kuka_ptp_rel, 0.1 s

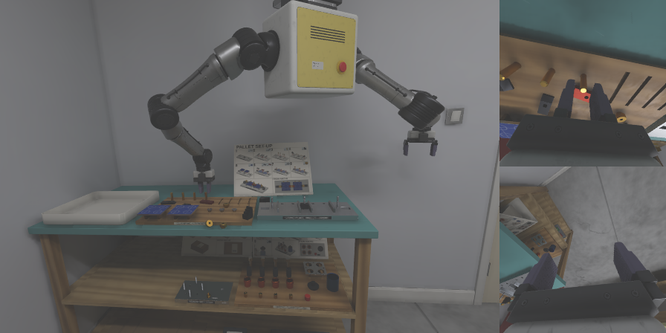R joints -54 0 72 113 51 -90 -11, -119 -559 1038, 1 0 -100, -76 -65 -1, 94. L joints 43 51 -92 90 55 -54 19, 395 321 887, 0 0 -100, -55 -84 0, 28. Torso joints 759. Base. Camera -714 638 1228, 87 -45 -20, -47 -88 -4

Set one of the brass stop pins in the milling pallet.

L: PTP_REL {A1 -0.29, A2 -0.36, A3 0.00, A4 -1.17, A5 0.60, A6 1.02, A7 -1.32}
L: GRIP(0.0)
